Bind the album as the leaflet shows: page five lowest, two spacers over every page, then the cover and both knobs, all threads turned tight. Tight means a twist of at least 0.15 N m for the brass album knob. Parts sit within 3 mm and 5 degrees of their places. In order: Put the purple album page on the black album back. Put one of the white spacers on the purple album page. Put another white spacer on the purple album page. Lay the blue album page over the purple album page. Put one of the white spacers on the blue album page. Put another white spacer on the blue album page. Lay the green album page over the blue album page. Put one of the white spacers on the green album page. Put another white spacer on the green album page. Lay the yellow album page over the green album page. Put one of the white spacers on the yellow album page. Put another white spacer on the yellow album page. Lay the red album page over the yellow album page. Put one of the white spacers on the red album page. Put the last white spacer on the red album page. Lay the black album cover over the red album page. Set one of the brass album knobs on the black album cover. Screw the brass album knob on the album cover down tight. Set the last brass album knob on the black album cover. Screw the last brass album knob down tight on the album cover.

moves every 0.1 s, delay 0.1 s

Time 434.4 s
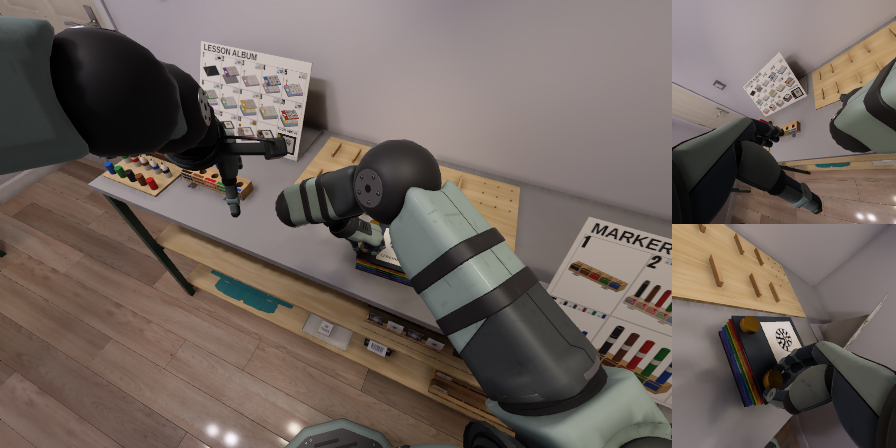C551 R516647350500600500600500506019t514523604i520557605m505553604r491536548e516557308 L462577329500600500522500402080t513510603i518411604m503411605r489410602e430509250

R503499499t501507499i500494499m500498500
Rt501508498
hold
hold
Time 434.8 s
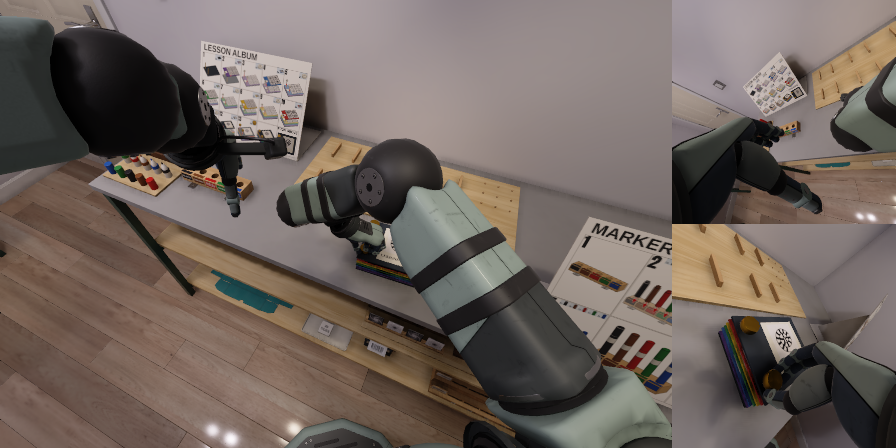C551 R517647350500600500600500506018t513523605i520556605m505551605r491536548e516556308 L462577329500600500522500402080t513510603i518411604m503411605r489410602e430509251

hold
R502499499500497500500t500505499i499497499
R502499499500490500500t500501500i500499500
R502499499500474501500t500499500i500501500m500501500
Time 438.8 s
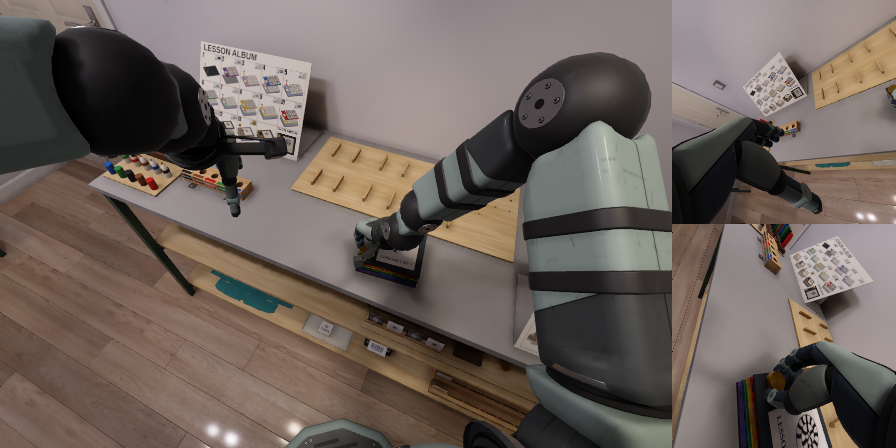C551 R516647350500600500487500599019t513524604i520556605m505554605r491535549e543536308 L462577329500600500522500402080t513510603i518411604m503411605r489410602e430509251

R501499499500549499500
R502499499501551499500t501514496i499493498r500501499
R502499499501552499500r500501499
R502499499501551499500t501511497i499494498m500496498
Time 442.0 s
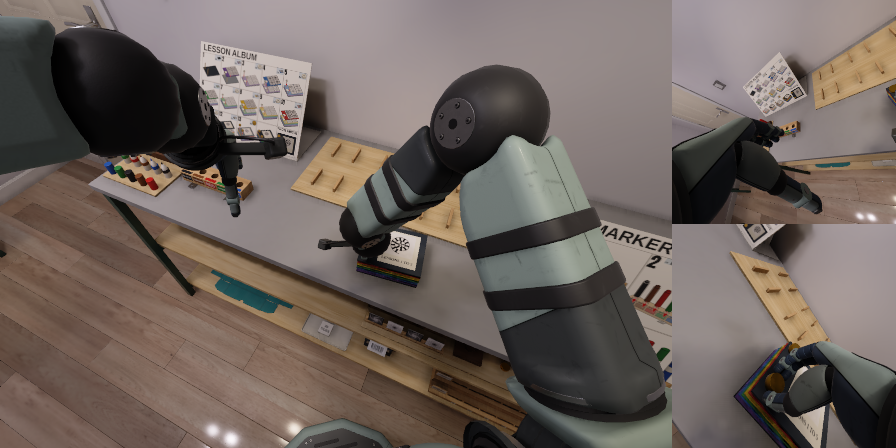C551 R517647350500600500526500597022t513521605i520556605m505556605r491533555e532538306 L462577329500600500522500402080t513510603i518411604m503411605r489410602e430509251

Rt500503500i499500500m500499500
Rt501511498i499496499m500497499r500501498
R501501499500502500500t502520494i499493498m499494497r500500497
R501502499500507500500t502521492i499491497m499492496
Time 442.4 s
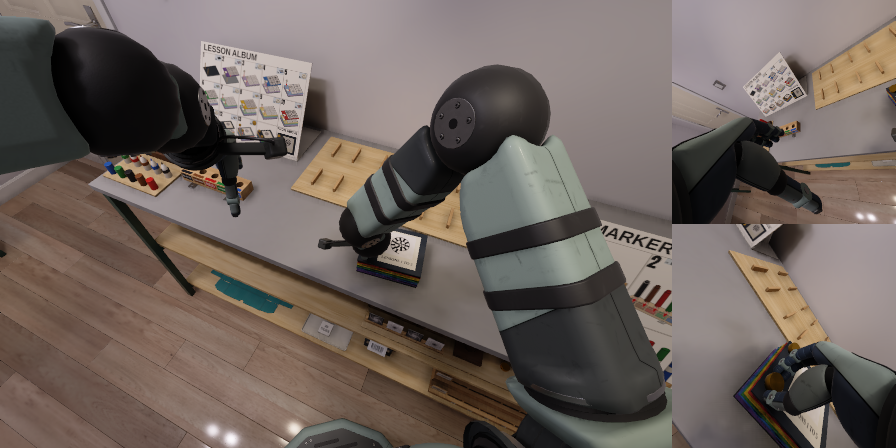C551 R517647350500600500529500596018t512524604i520555605m505554604r491534553e532538307 L462577329500600500522500402080t513510603i518411604m503411605r489410602e430509251

R500503500500512500500t502521493i498489497m500491497r500500498
R500503500500516500500r500500498
R500503499500522499500t504520494r500500498
R500503499500533499500t506520493r500500498
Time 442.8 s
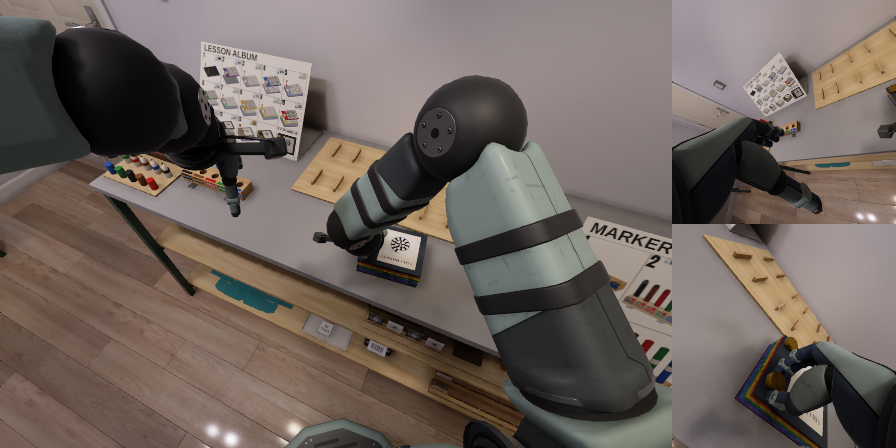C551 R517648351500600500550500586017t509524604i520555605m506553604r491534551e527541307 L462577330500600500522500402080t513510603i518411604m503411605r489410602e430509251

R500502499500541500500
R500502499500544500500t507521493r500501498
R499502498500540500500
R499502498500523500500
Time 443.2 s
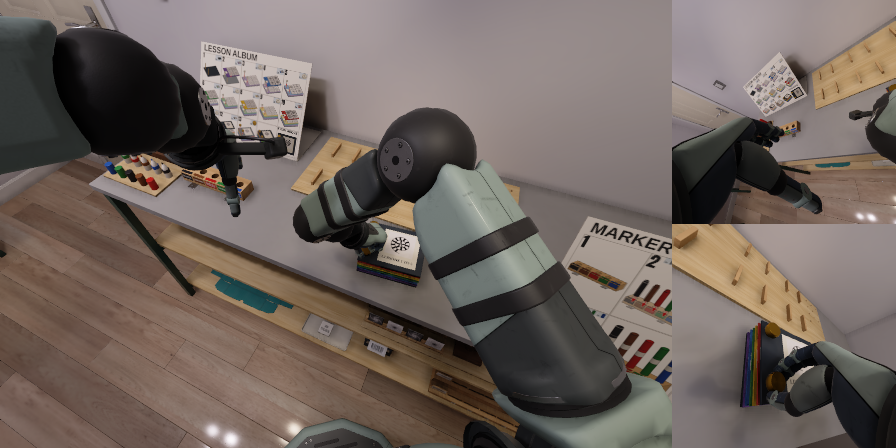C551 R517648350500600500593500538017t509524604i520555605m506553604r491535549e520550308 L462577330500600500522500402080t513510603i518411604m503411605r489410602e430509251

Rt509521493r500501498
R500502499500501500500
hold
R500502499
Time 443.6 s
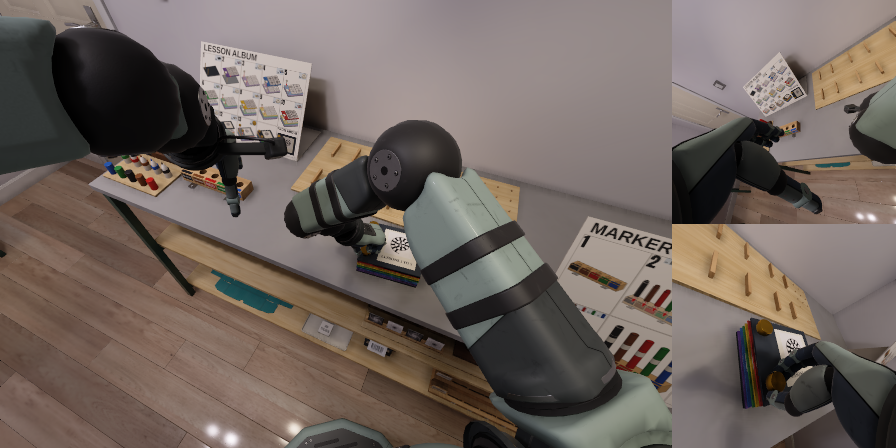C551 R517648350500600501593499536017t510524604i520555605m506553604r491535547e519551308 L462577329500600501522500402080t513510603i518411604m503411605r489410602e430509251

hold
R500501499t506514496i499493498m499495498
R500499499499496500500t501503500i500498500m500499500
R500498499499488500500t500499500i500501500m500501500
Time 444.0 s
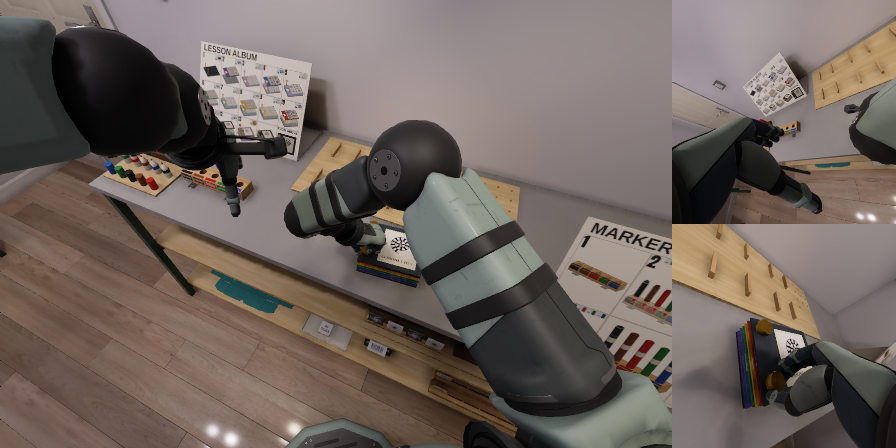C551 R517647350501600500592499538019t509523604i520555605m505554605r491536547e519550307 L462577329500600500522500402080t513510603i518411604m503411605r489410602e430509251

R501499499500474501500e513486500
R501499500500461501500t500499500i500501500m500501500
R501499500500456501500
R501499499500461501500t500497500i500504500m500503500
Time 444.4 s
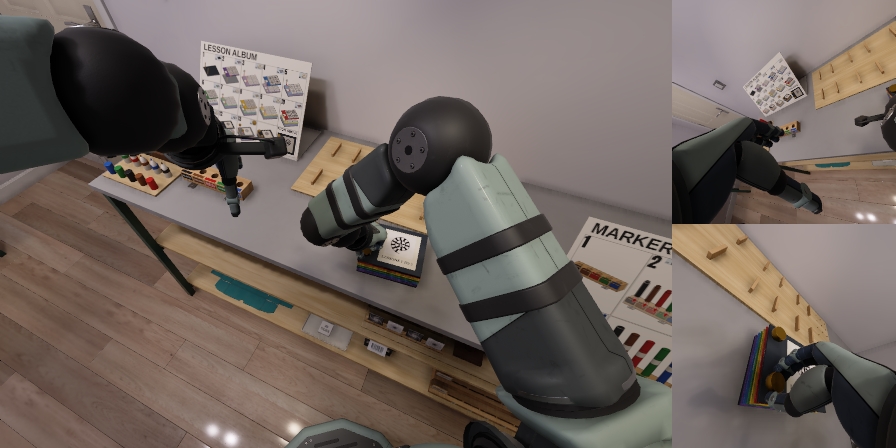C551 R517647350500600500560500580022t509521604i520557606m505555605r491536547e526542307 L462577329500600500522500402080t513510603i518411604m503411605r489410602e430509251

R501499499500479501500i500503500
R500499499500494500500
Rt501499500m500502500r500499503
Rt502500500r500499504
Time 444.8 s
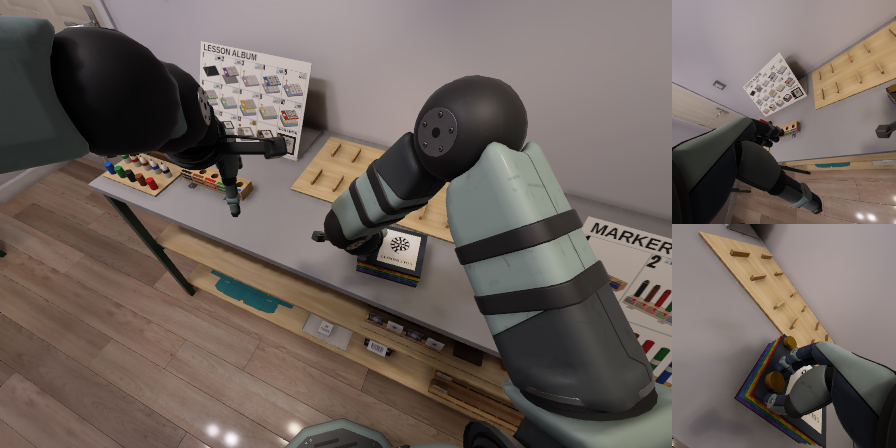C551 R517647350500600500544500590028t510519604i520560606m505558605r491535547e529540306 L462577329500600500522500402080t513510603i518411604m503411605r489410602e430509251

Rt503503500i500496499m500498500r500499508
R501499500t502505500i500494499m500496500r500499506
R501500501i500495500m500496500
R501500500500501500500t501499500i500496500m500496500
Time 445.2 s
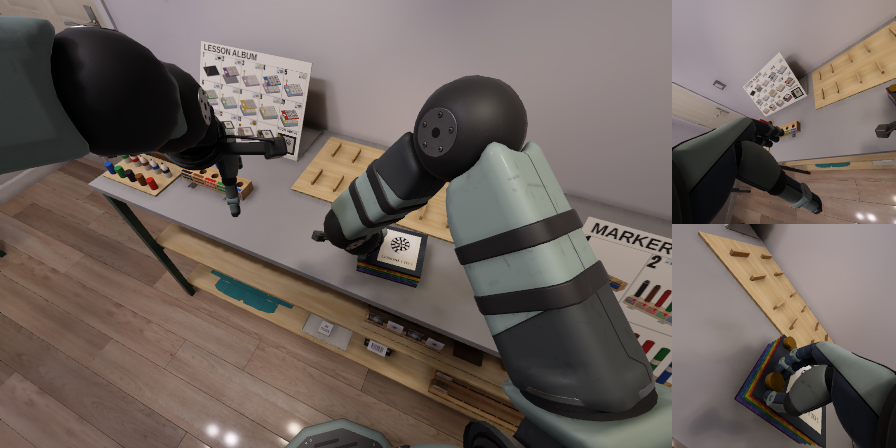C551 R517647350500600500544500590022t512521604i520555605m505556605r491534555e529540307 L462577329500600500522500402080t513510603i518411604m503411605r489410602e430509251

Rt501506499i499499500m500499500
Rt502515496i499496498m500496498r500500498
R500500499500502500500t502522493i498493497m499493496
R500502500501507500500i499492497r500500497
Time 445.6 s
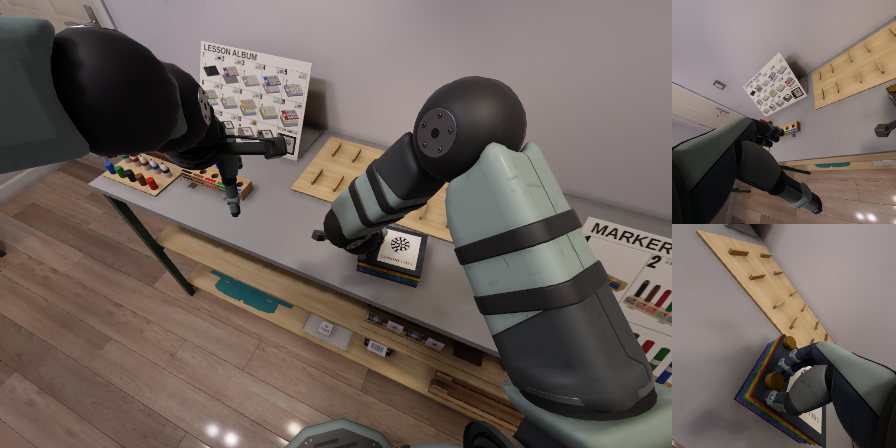C551 R517647350500600500546500589018t512523604i520555605m505554604r491534554e528540307 L462577329500600500522500402080t513510603i518411604m503411605r489410602e430509251

R500504500501513500500i499490497m500492497
R501503499500517500500t504519494m500493498r500500498
R500502499500520500500r500500498
R500502499500524500500t506519494r500500498
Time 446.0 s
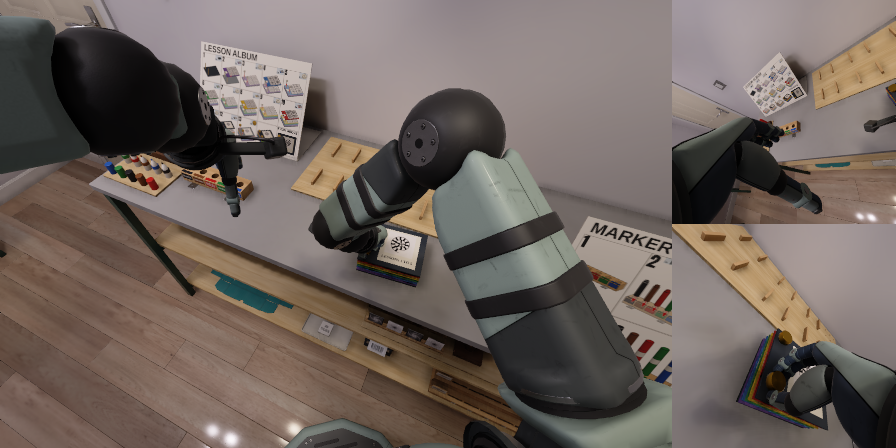C551 R517648351500600501566499575017t508524603i521554604m505553604r491534551e525544307 L462577330500600501522500402080t513510603i518411604m503411605r489410602e430509251

R500502499500527500500
R500501499500528500500t509519494r500501498
R500501498500525500500
R500502498499515500500
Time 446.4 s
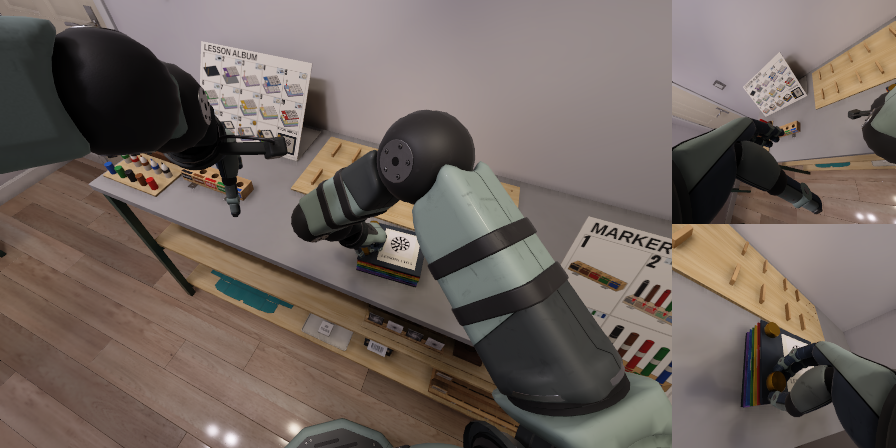C551 R517648351500600501590500544016t507525603i521554605m505553604r491534549e521550308 L462577330500600500522500402080t513510603i518411604m503411605r489410602e430509251

Rt511519494i497490497r500501498
R501501499500501500500
hold
R500501499500499500500t507513496i498493498m500495498
